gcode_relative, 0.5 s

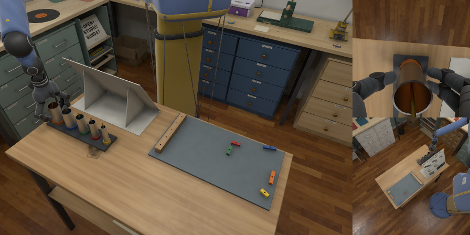R 367 -755 58, -3 3 -100, -72 69 4, 57, tips 0 -40 165, 15 39 167, -15 39 167. Base. Camera 1317 -474 853, -68 22 -70, 28 96 3

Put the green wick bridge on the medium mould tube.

G91 G1 X-0.2 Y-0.2 Z29.1 A0.0 B0.0 C0.0 S57.5
